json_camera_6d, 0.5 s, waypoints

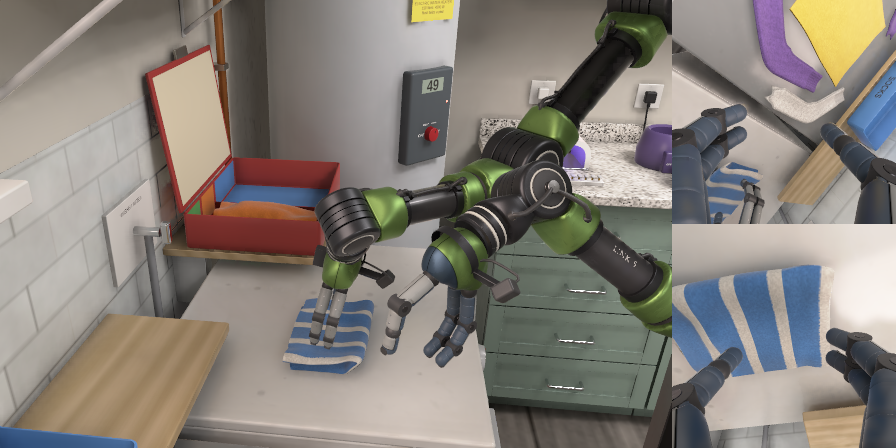R -12 162 980, -19 87 45, -22 41 -88, 78, tips 0 -49 146, 12 47 147, -12 47 147. L 97 148 712, -41 90 14, -74 -24 -63, 69, tips 0 43 145, 12 -42 147, -12 -43 147. Base. Camera 628, 1 -91 -42
{"right": {"position": [-0.012, 0.162, 0.980], "rotation": [0.957, 0.268, -0.111, -0.218, 0.413, -0.884], "gripper": 0.078, "thumb": [0.000, -0.049, 0.146], "index": [0.012, 0.047, 0.147], "middle": [-0.012, 0.047, 0.147]}, "left": {"position": [0.097, 0.148, 0.712], "rotation": [0.537, 0.359, -0.764, -0.740, -0.236, -0.631], "gripper": 0.069, "thumb": [0.000, 0.043, 0.145], "index": [0.012, -0.042, 0.147], "middle": [-0.012, -0.043, 0.147]}, "base": [0.000, 0.000, 0.000]}

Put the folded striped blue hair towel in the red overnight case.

{"right": {"position": [-0.010, 0.193, 0.998], "rotation": [0.962, 0.245, -0.123, -0.217, 0.410, -0.886], "gripper": 0.078, "thumb": [0.000, -0.048, 0.146], "index": [0.012, 0.047, 0.147], "middle": [-0.012, 0.047, 0.147]}, "left": {"position": [0.097, 0.148, 0.713], "rotation": [0.537, 0.358, -0.764, -0.740, -0.236, -0.630], "gripper": 0.069, "thumb": [0.000, 0.043, 0.145], "index": [0.012, -0.043, 0.147], "middle": [-0.012, -0.043, 0.147]}, "base": [0.000, 0.000, 0.000]}
